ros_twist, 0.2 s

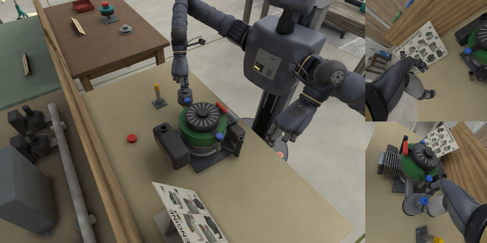R 449 -198 958, 0 0 -100, 60 80 0, 19, tips 15 29 124, 24 62 125, 5 64 125, -10 42 56, -22 42 51. L 461 299 1072, 0 0 -100, -100 1 0, 63, tips 15 -8 124, 24 -85 125, 6 -85 125, -10 -40 66, -21 -39 60. Base. Camera 932 450 1639, -37 -53 -76, -78 62 -4

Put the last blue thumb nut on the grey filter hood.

right_twist: {linear: {x: 0.002, y: 0.000, z: -0.049}, angular: {x: 0.00, y: 0.00, z: 0.00}}
right_gripper: {position: 0.004}
right_thumb: {thumb_x: 0.000, thumb_y: 0.000, thumb_z: 0.000}
right_index: {index_x: 0.000, index_y: 0.000, index_z: 0.000}
right_middle: {middle_x: 0.000, middle_y: 0.000, middle_z: 0.000}
right_ring: {ring_x: 0.000, ring_y: 0.000, ring_z: 0.000}
right_little: {little_x: 0.000, little_y: 0.000, little_z: 0.000}
left_twist: {linear: {x: 0.000, y: 0.000, z: 0.000}, angular: {x: 0.00, y: 0.00, z: 0.00}}
left_gripper: {position: 0.063}
left_thumb: {thumb_x: 0.000, thumb_y: 0.000, thumb_z: 0.000}
left_index: {index_x: 0.000, index_y: 0.000, index_z: 0.000}
left_middle: {middle_x: 0.000, middle_y: 0.000, middle_z: 0.000}
left_ring: {ring_x: 0.000, ring_y: 0.000, ring_z: 0.000}
left_little: {little_x: 0.000, little_y: 0.000, little_z: 0.000}
cmd_vel: {linear: {x: 0.000, y: 0.000}, angular: {z: 0.00}}
